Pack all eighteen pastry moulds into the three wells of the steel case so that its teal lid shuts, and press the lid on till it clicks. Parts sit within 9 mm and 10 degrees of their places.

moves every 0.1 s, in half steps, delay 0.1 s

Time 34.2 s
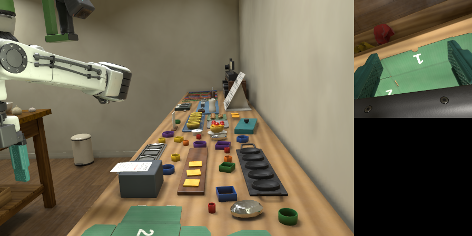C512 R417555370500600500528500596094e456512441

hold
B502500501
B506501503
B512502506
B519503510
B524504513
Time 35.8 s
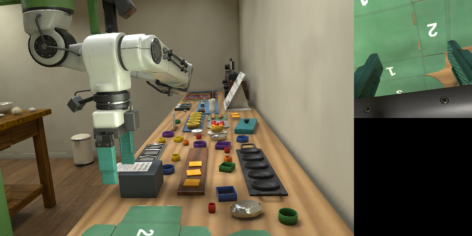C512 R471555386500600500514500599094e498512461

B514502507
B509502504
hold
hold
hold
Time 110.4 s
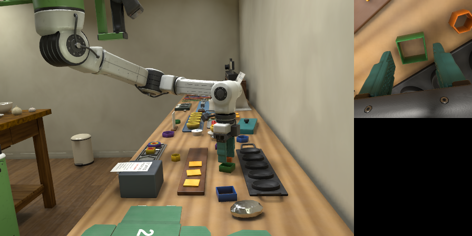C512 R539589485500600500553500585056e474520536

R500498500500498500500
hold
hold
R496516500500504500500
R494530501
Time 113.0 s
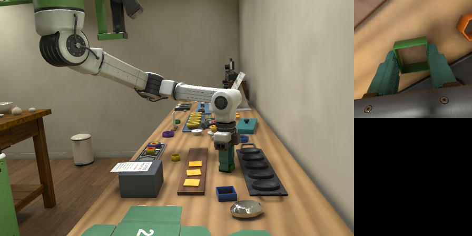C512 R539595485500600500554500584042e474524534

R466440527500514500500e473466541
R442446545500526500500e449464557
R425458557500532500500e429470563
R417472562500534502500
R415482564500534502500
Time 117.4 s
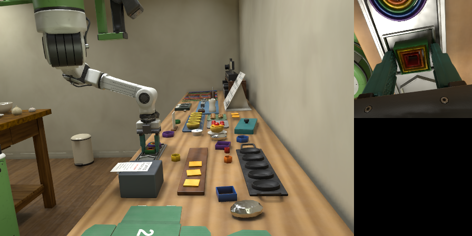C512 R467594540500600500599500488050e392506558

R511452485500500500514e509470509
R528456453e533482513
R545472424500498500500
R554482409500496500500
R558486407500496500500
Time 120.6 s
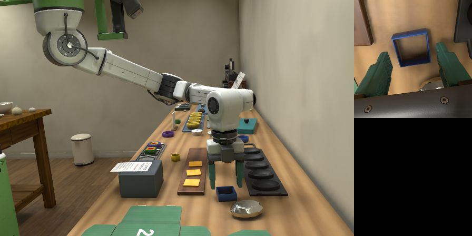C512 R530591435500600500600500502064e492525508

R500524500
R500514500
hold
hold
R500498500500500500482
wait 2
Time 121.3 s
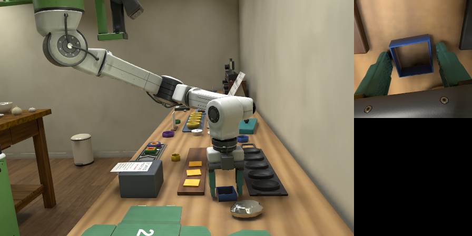C512 R530595435500600500600500501064e492527508

hold
hold
hold
hold
hold
R498472502500500500495
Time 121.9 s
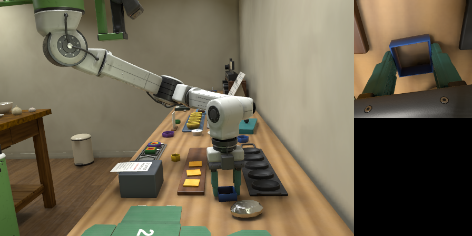C512 R530595435500600500600500501050e492527508

R493446509
R481432532
R467434555500502500500
R456446574e463474578
R449462583500504502500e451480581
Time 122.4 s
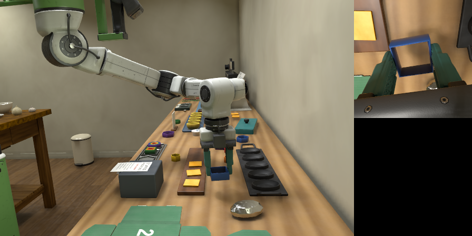C512 R525581444501600500600499501050e490522516

R446474587e439486582
R444482589500504502500e431490578
R444488589e423490577
R444492589500504502500e416488574
R444496589
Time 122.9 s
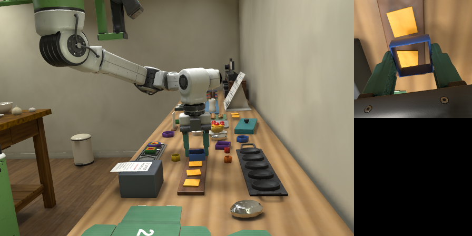C512 R511576467500600500600500498050e473518538

R446498591500502500500
R446500591500502500500
R446504589500504500500
R446506589
R444506589502504502500
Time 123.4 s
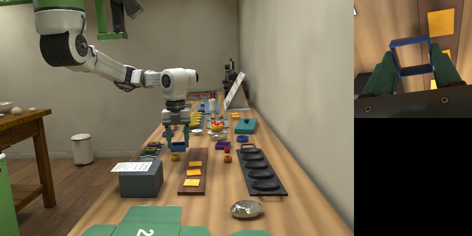C512 R496576492501600499600499495050e446515554

R444508589
R446510589500502500500
R446512591500504500500
R446514589
R446516589
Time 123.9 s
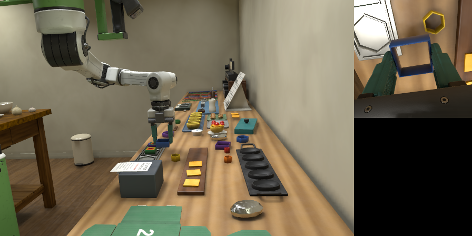C512 R481579516500600500600500491050e415510561

R446518589500502500500e409476492
R447524587500504500500e417478489
R451528581500504500500
R465528557
R483522530502502500500
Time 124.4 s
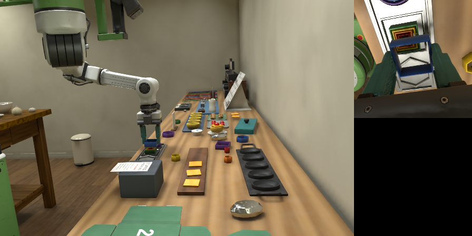C512 R468585539500600500599500489050e392504558

R493514511
R498504502500502500500
hold
hold
hold
hold
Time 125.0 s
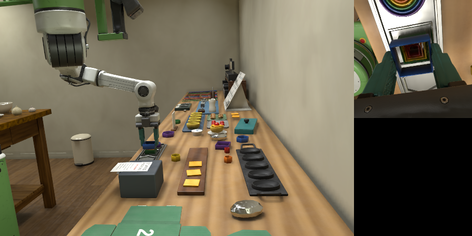C512 R466587541500600500599500487050e389505557

R500502500
R502506500
R502518500
R500528498
R498530498
R500524500
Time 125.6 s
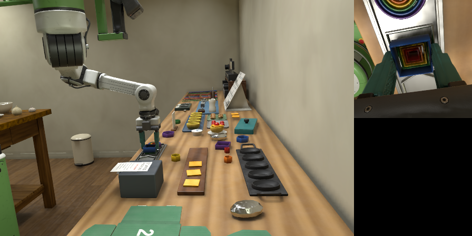C512 R467592541500600500599500487050e390507557

R500512500
R500504500
hold
hold
R500500500500500500510
R500500500500500500508
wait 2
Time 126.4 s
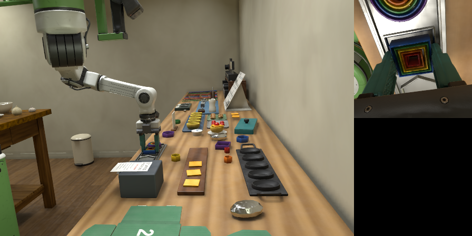C512 R467594541500600500599500488050e390509557

hold
hold
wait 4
R506474499
R518450502500500500514
R555452507500504500500
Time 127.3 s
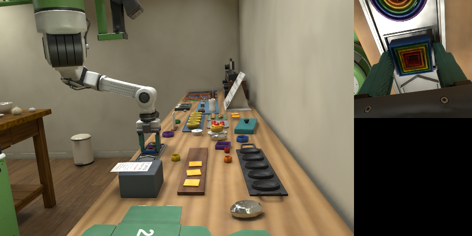C512 R467592541500600500599500488058e390508557

R591468510500506500500
R612480512500508500500
R614486512500508500500
R614492512500508500500e611502504
R614496512500508500500e608498498
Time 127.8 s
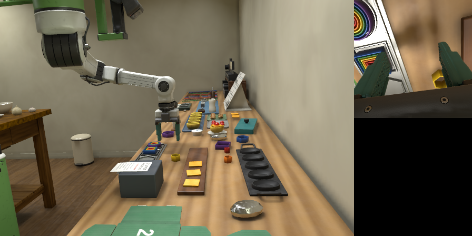C512 R490584543500600500598500482072e412506561

R614498514500508498500e608502490
R614500514500508498500e603502485
R614502514502508498500
R614506514502508500500
R614510514502508500500
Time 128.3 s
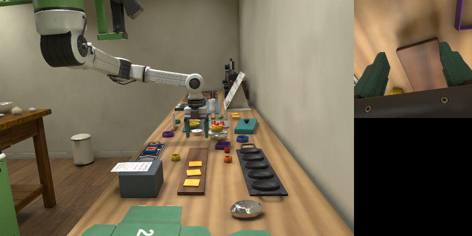C512 R521584547500600499597500475072e441507558

R608514513502508498500
R581520511502506498500
R551522508502506498500
R523514506
hold
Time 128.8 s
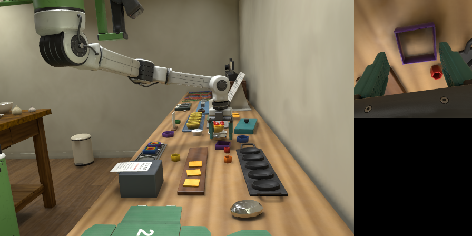C512 R545588549500600500595500469072e465510547

R500500502
R500500502500500500500
hold
hold
R500514498e504502498
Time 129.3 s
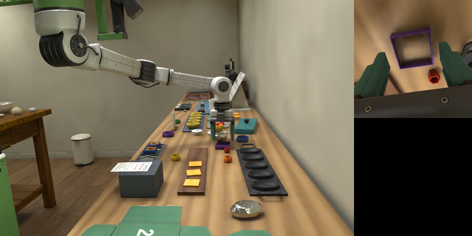C512 R546589549500600500595500468072e465510546

R500530498500502500500e505508493
R498532498
R498526500
R500514500
hold
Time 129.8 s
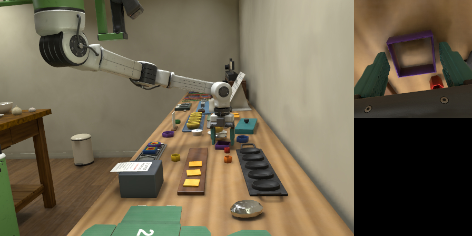C512 R545595549500600500594500467072e466513545

hold
R500500500500500500482
hold
hold
hold
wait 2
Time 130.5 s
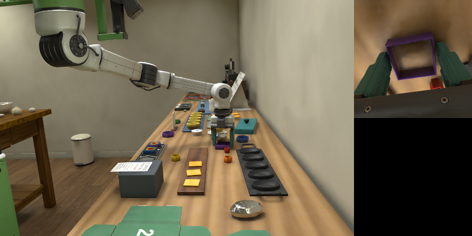C512 R546596549500600500594500467063e467513544

hold
hold
R500498500500500500495
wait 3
R498472498
R492446499
R462440497500496500500
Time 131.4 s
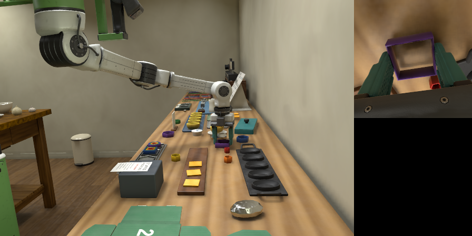C512 R545592549500600500594500467058e466512545

R427450492500494500500
R405464490500494500500e406478551
R397476489498492500500e404478545
R394486487498492502500e403488535
R392492487498494502500e402496527
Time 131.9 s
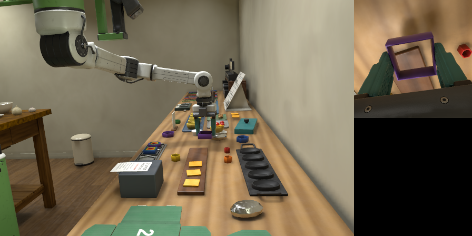C512 R524581547501600500596499473058e446505557

R392496487498494502500e399496521
R393500489500492502500e401496515
R392502487500492502500e398496509
R392504487498494500500e400500501
R395506489498494500500e399496497
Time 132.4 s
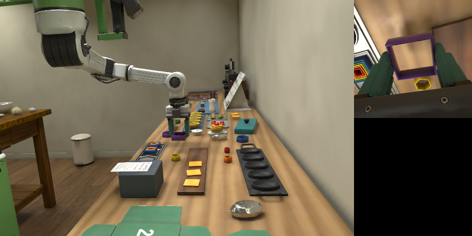C512 R496581544500600500598500479058e420504562

R394510487500492502500e401498491
R394516487500492502500e402498485
R403520489498494500500e406502478
R433524494498494500500
R466524497500494502500
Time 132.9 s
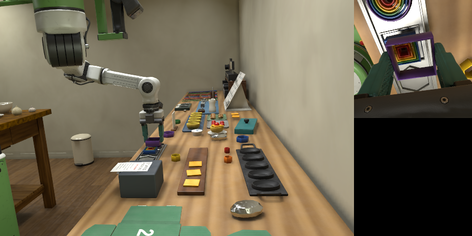C512 R469585541501600500599499485058e393504559

R488514499500496502500
R498504498500498500500
hold
hold
R500500502
R500506502
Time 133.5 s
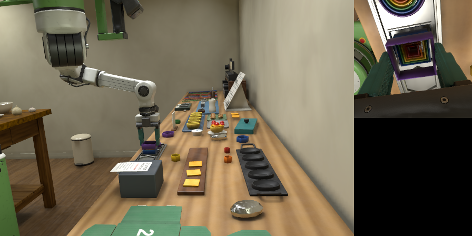C512 R467587541500600500599500488058e389506557

R500518500
R500528500
R500530500
R500524500
R500512500
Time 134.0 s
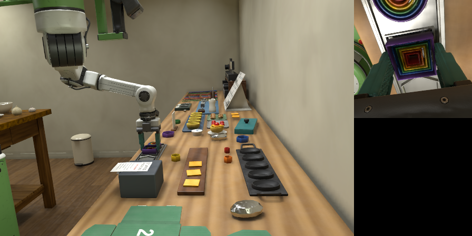C512 R467593541500600500599500488058e389509557

R500504500
hold
hold
R500500500500500500510
R500500500500500500509
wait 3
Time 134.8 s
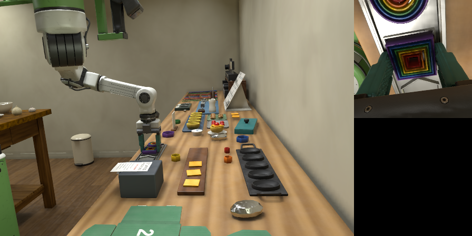C512 R467594541500600500599500488065e390510557

hold
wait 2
R504474500
R514452499500502500465
R546454494500508500500
R578468491500514500500
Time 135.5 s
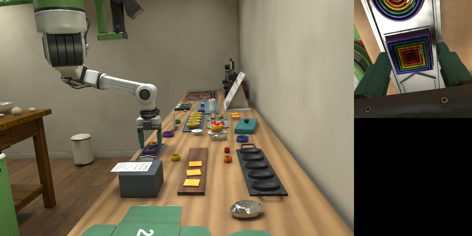C512 R468589541500600500599500487067e390507557

R597480487500516500500
R601486489500518500500
R601490489500518500500
R601494489502518498500
R601496487502518498500
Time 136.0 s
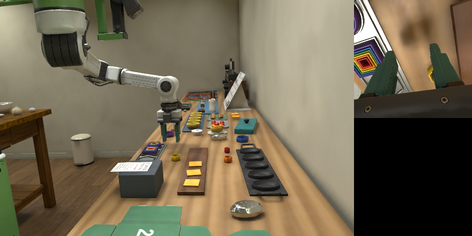C512 R492584538499600500596501473043e415507561

R601498489500518500500e601498489
R601500489500516500500e601498483
R601500489500516498500e596500477
R601502489500518498500e594502472
R601506489500518498500e593504466
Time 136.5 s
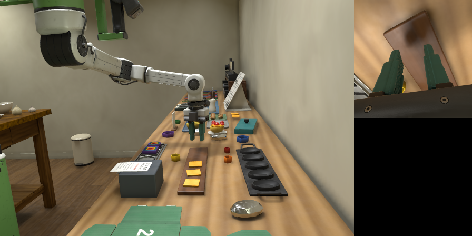C512 R520584535499600500591500458032e442507558

R599510487502518498500
R593514490502518498500
R572518492500516500500
R546520496500516500500
R522514500
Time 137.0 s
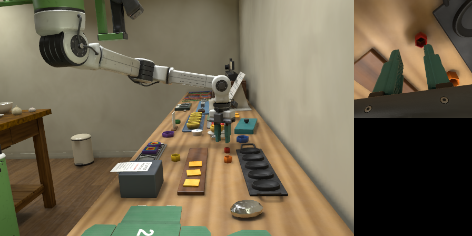C512 R544587532499600500582500443032e466509547

hold
R500500500
hold
R498502500500502500500
R498514500500510500500
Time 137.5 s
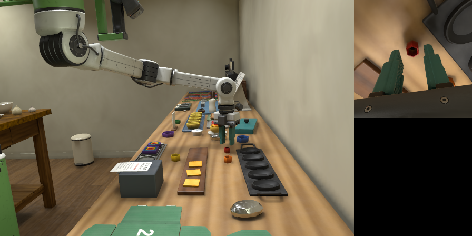C512 R547589532500600500580500440032e468510544

R500528500500518500500
R500532500
R500524500
R500514498
hold
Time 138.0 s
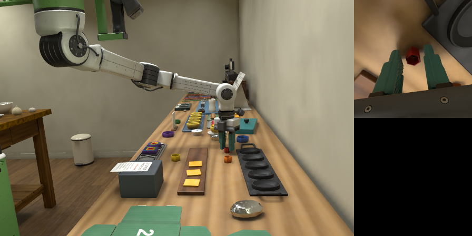C512 R547595532500600500574500433032e469514543

hold
R498498500500502498482
hold
R500498502500500500500
R500500500
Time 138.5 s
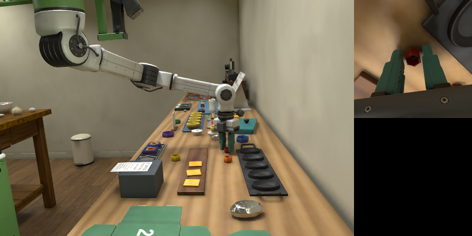C512 R547595532500600500574499433024e468514543

hold
hold
hold
R500500500500500500494
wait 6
R498472500e499478508
R490446499500498500500
R453446494500492500500
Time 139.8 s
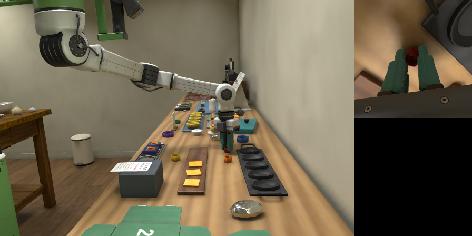C512 R547593532500600500574500433019e468513544

R415462488500484500500
R394474485500480500500e414486550
R390482484500480502500e410486544
R388488484498478502500e409492536
R388490484498478502500e410498528
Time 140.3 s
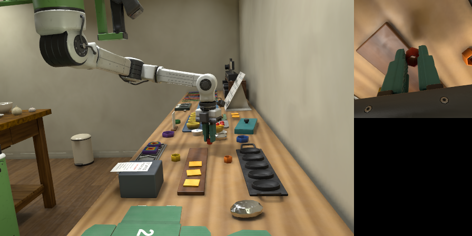C512 R526584529501600501582500443019e450507555

R388494484500480502500e410500522
R388498484500480502500e407498518
R388500484500478500500e405498512
R390502484498478500500
R390506484498480502500
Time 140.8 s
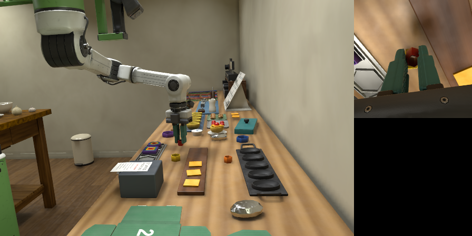C512 R497582525501600501592500460019e424506561

R390512484500480502500
R392522483500480500500
R400530485500480500500
R435532490500480502500
R470530497500480502500
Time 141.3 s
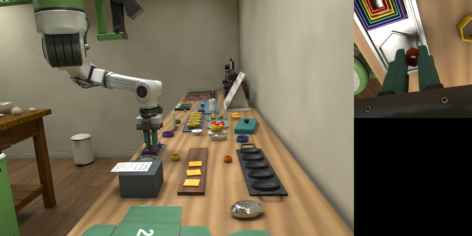C512 R468587521501600500598499478019e397509559

R490518501
R498506500500496500500
R500500500
hold
R500500500
R500504502
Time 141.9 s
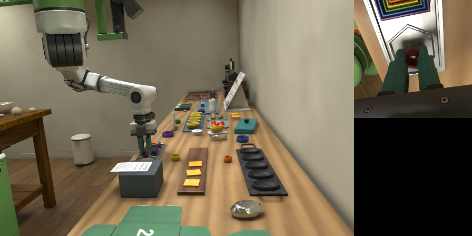C512 R464591520500600500599500488019e393511557

R500510502
R500514502
R500516500
R500510498
hold
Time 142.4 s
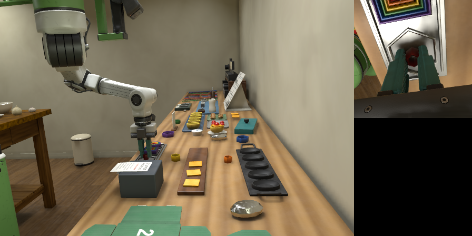C512 R464594521500600501599500487019e393513557

hold
R500502500498500500510
R500502500498500500508
hold
hold
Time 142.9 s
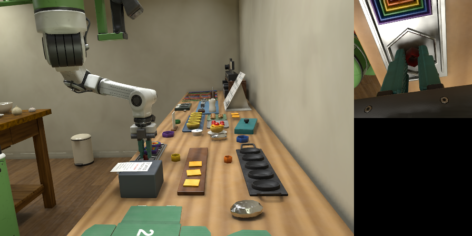C512 R464594521500600500599500487024e393513557

hold
hold
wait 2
R504474498
R514452497500498500509
R545454492500492500500
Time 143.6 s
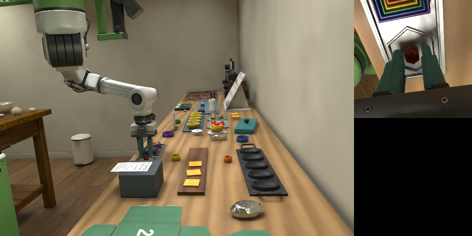C512 R465591520500600500599500488027e393512557

R577468485500484500500
R597480481500480500500
R599486481500478500500
R601492479500478500500
R601494481502478500500
